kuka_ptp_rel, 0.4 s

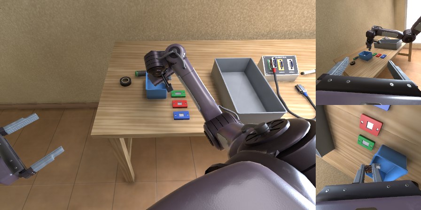R joints 27 29 5 84 -73 -94 69, 567 -467 114, 25 -53 -81, 25 84 -47, 19. L joints 43 60 -59 109 -18 33 -140, 487 32 248, 16 -99 -7, -95 -13 -29, 110. Torso joints 754. Camera 117 -49 642, 51 -41 -76, -63 -78 0

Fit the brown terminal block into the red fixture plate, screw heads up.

R: PTP_REL {A1 -11.45, A2 9.65, A3 -2.04, A4 13.14, A5 3.10, A6 9.75, A7 -22.73}
R: GRIP(0.0)
L: PTP_REL {A1 0.08, A2 0.00, A3 0.05, A4 0.00, A5 -0.06, A6 -0.01, A7 0.11}
SET_torso({t1 -0.9})
